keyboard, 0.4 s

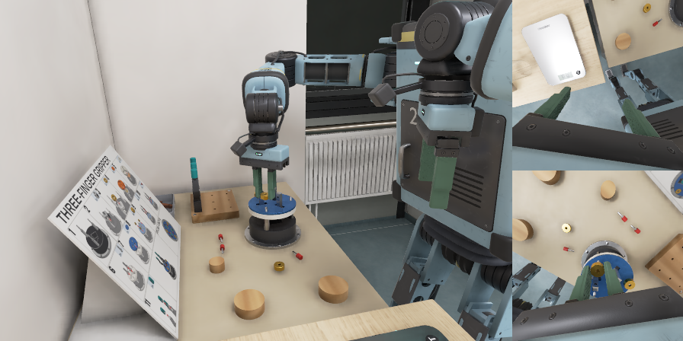R 10 325 757, 0 100 0, -88 0 48, 24. L 251 191 453, 0 100 0, 30 0 95, 94. Base. Camera 473, -1 33 94, 100 4 0

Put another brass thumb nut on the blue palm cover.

R> d1 f19 w4 q5 x6
